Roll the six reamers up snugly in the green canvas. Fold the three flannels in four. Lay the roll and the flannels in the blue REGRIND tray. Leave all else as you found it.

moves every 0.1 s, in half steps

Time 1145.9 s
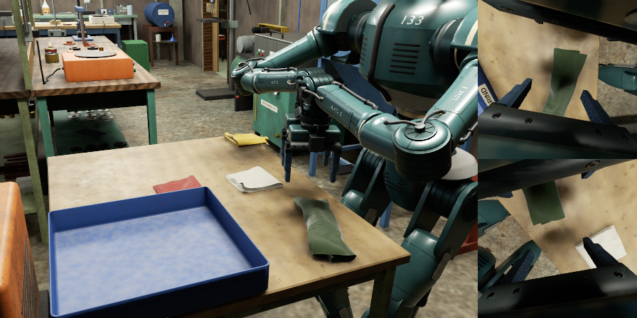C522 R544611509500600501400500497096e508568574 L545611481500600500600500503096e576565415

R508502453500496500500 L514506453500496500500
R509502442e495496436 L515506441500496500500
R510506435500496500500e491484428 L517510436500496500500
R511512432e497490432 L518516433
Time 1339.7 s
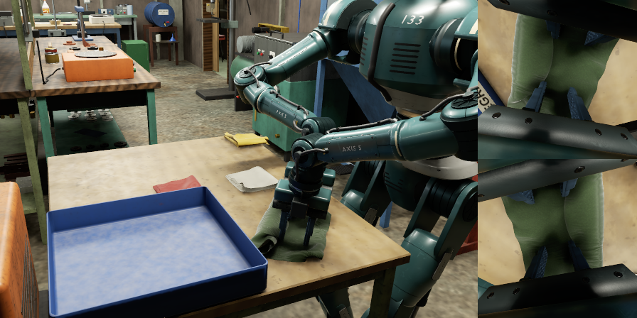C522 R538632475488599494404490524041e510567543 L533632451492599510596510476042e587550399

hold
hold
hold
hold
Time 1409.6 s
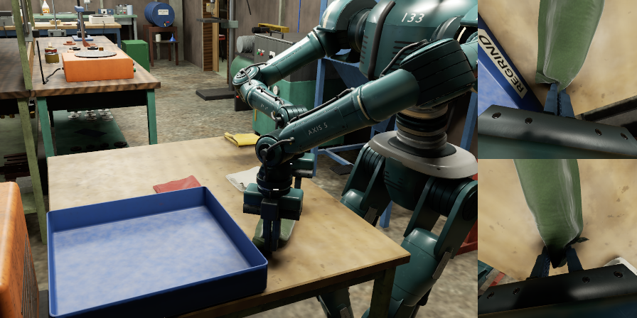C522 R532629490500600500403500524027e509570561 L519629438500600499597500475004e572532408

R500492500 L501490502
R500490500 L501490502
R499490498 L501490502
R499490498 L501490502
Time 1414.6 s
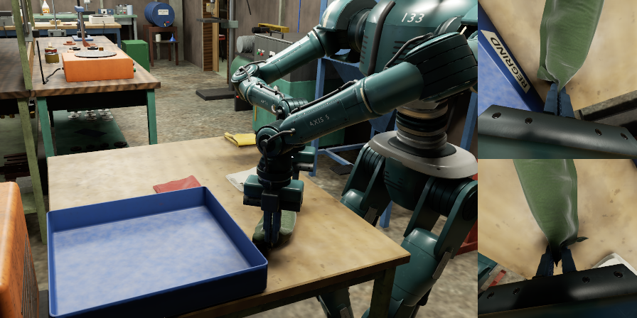C522 R531624489500600500403500524014e508568560 L519625439500600500597500476004e573530407

R500492500 L500494500
R501494502 L500494500
R500494500 L500494500
R500492500 L500494500
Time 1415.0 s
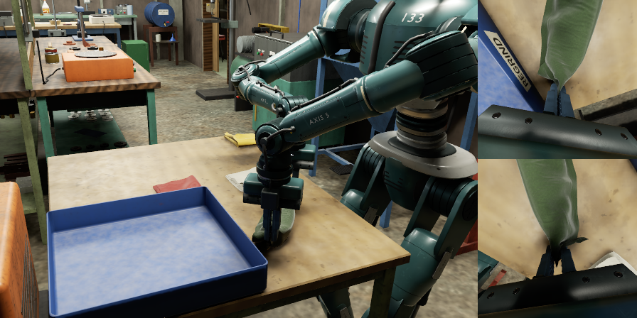C522 R532623490500600500403500524013e508568560 L519624439500600500597500476004e573530407

R500492500502502499500 L501494502
R500492500 L501494502
R500494500 L500494500
R500494500
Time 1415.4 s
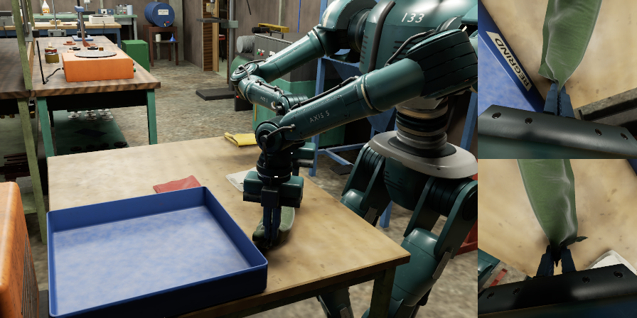C522 R532622490500600501403500524013e508568560 L519623439501600500597499476004e574529407

hold
R500496500
hold
hold
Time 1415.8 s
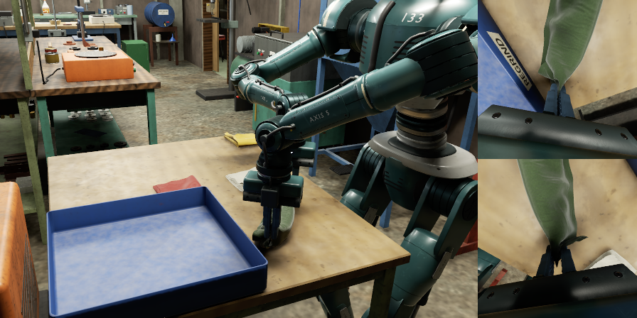C522 R532622490500600501403500524013e508567560 L519622439501600500597500476004e574529406

hold
hold
hold
hold
hold
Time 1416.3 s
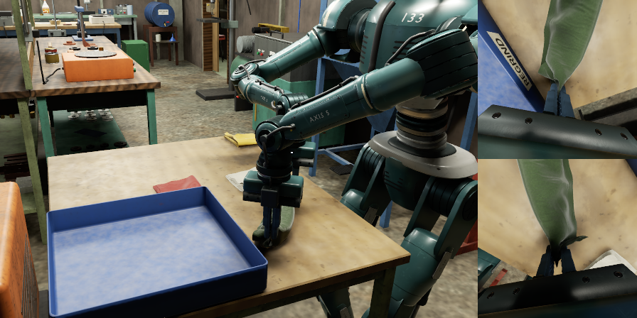C522 R532622490500600501403500524013e508567560 L519622439500600500597500476004e574529406

hold
hold
hold
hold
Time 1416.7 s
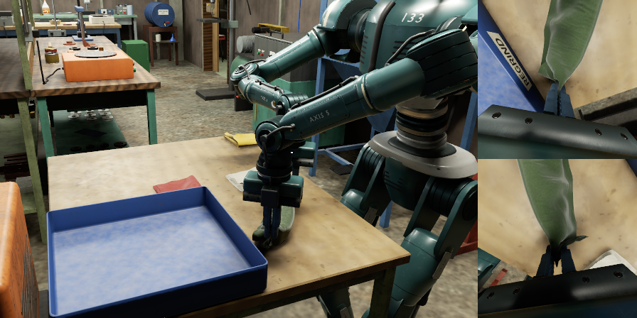C522 R532622490500600501403500524013e508567560 L519622439500600500597500476004e574529406

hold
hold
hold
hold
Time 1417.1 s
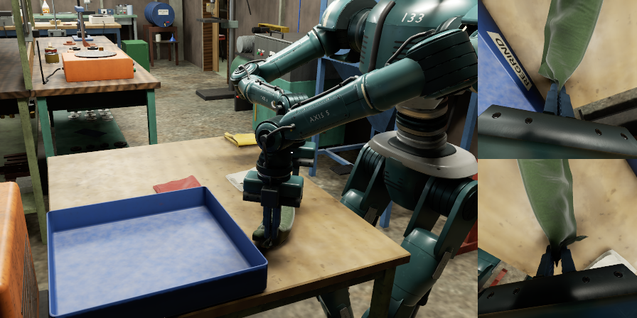C522 R532622490500600501403500524013e508567560 L519622439501600500597500476004e574529406

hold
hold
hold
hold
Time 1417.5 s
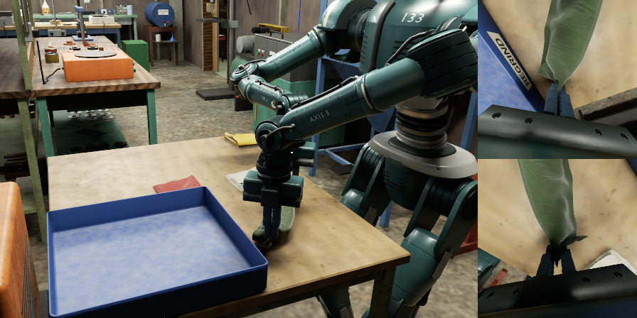C522 R532622490500600501403500524013e508567560 L519622439501600500597500476004e574529406

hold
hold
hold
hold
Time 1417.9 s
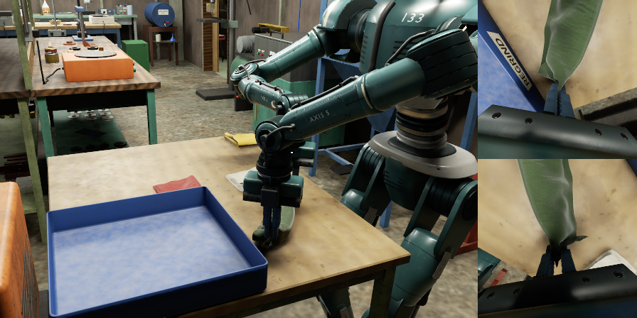C522 R532622490500600501403500524013e508567560 L519622439501600500597500476004e574529406

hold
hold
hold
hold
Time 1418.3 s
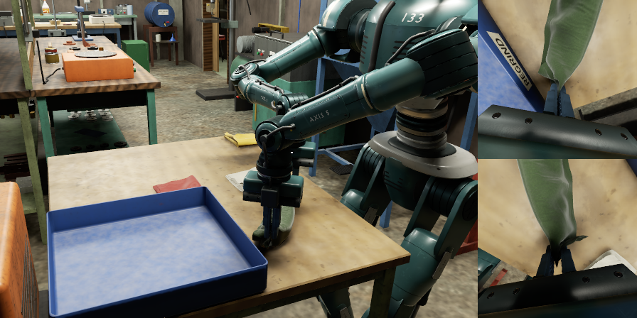C522 R532622490500600501403500524013e508567560 L519622439501600500597500476004e574529406

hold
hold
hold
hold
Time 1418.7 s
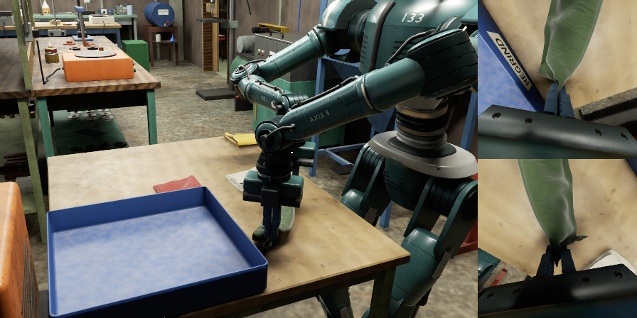C522 R532622490500600501403500524013e508567560 L519622439501600500597500476004e574529406

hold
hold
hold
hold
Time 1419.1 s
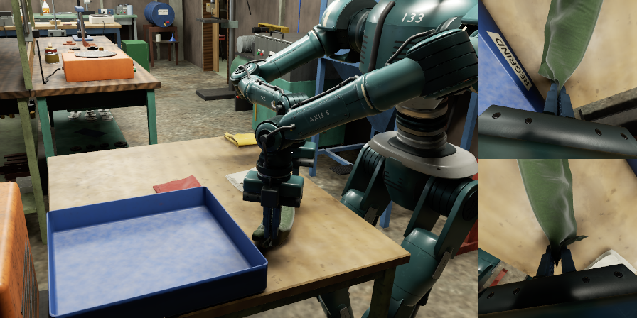C522 R532622490500600501403500524013e508567560 L519622439501600500597500476004e574529406

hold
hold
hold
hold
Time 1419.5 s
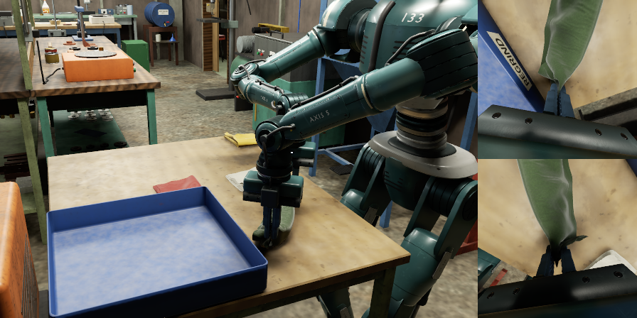C522 R532622490500600501403500524013e508567560 L519622439501600500597500476004e574529406

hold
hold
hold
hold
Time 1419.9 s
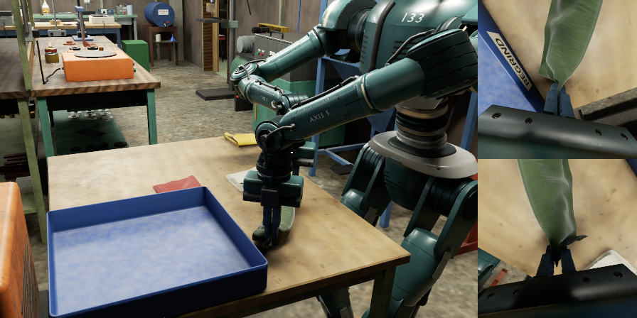C522 R532622490500600501403500524013e508567560 L519622439501600500597500476004e574529406

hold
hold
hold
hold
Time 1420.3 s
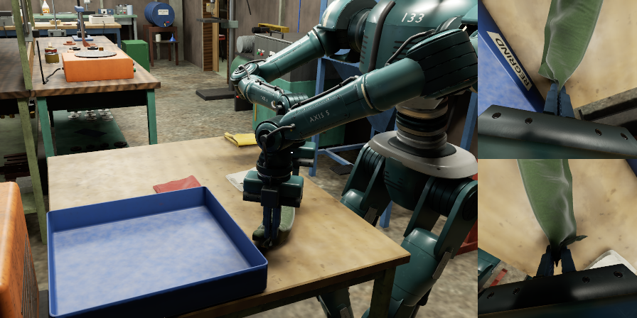C522 R532622490500600501403500524013e508567560 L519622439501600500597500476004e574529406

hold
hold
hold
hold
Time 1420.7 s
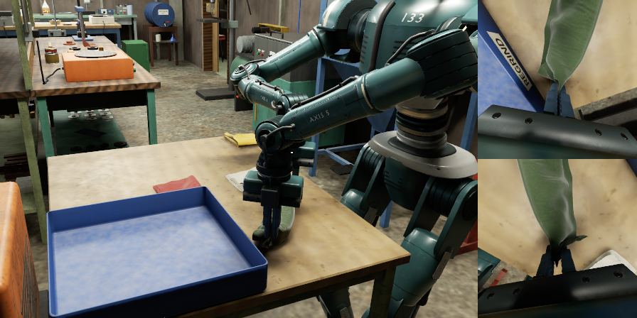C522 R532622490500600501403500524013e508567560 L519622439501600500597500476004e574529406

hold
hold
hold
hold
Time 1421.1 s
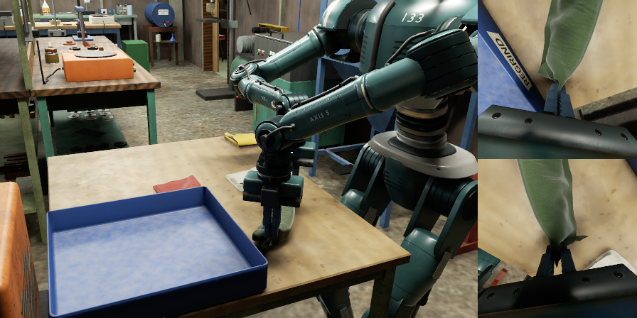C522 R532622490500600501403500524013e508567560 L519622439501600500597500476004e574529406

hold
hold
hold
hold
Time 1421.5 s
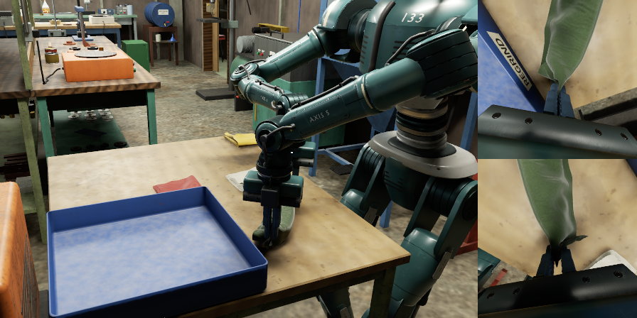C522 R532622490500600501403500524013e508567560 L519622439501600500597500476004e574529406

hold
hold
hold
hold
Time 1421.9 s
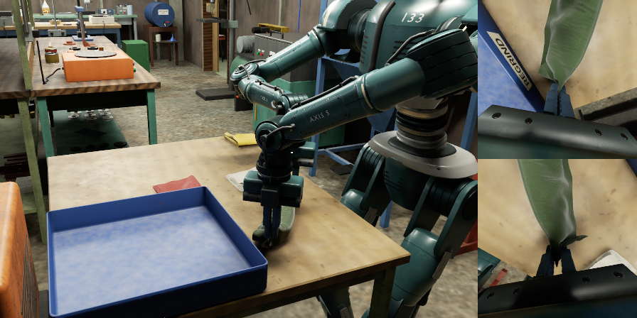C522 R532622490500600501403500524013e508567560 L519622439501600500597500476004e574529406

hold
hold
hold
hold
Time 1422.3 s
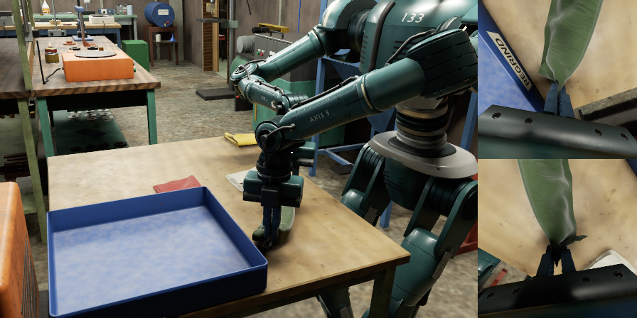C522 R532622490500600501403500524013e508567560 L519622439501600500597500476004e574529406

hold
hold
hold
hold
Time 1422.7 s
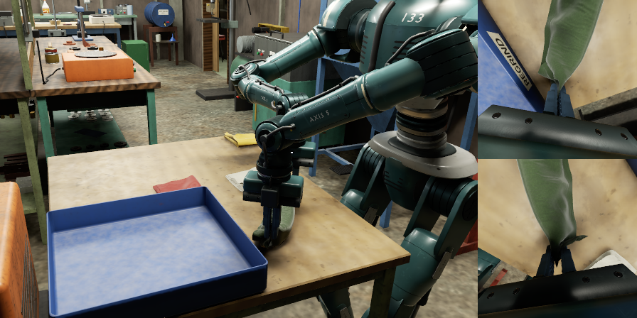C522 R532622490500600501403500524013e508567560 L519622439501600500597500476004e574529406

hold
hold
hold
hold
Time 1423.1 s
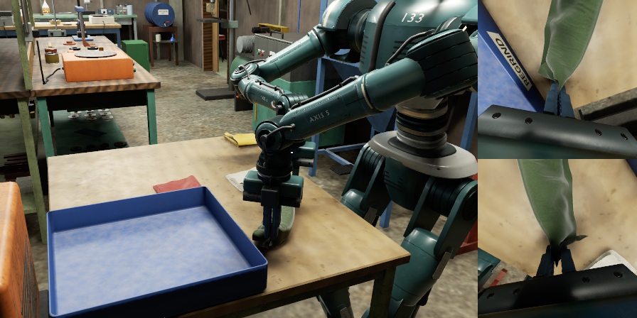C522 R532622490500600501403500524013e508567560 L519622439501600500597500476004e574529406

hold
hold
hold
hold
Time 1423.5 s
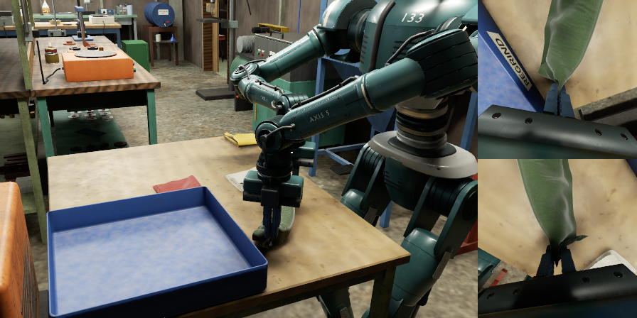C522 R532622490500600501403500524013e508567560 L519622439501600500597500476004e574529406

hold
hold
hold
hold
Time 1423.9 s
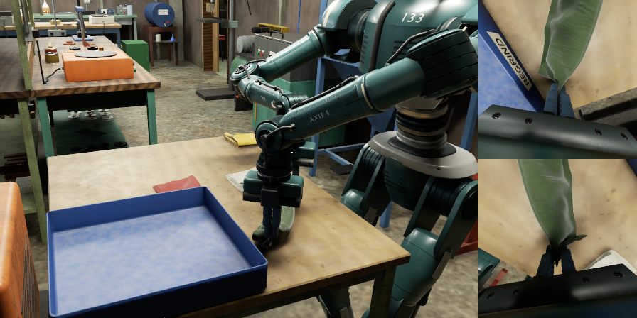C522 R532622490500600501403500524013e508567560 L519622439501600500597500476004e574529406

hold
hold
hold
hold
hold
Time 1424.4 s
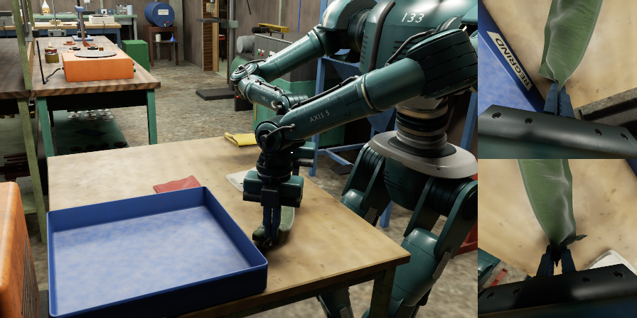C522 R532622490500600501403500524013e508567560 L519622439501600500597500476004e574529406

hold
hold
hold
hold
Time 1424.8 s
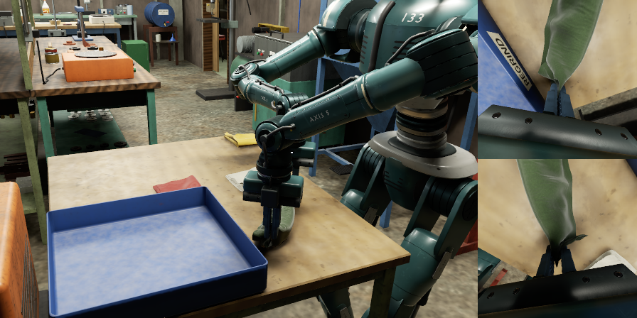C522 R532622490500600501403500524013e508567560 L519622439501600500597500476004e574529406

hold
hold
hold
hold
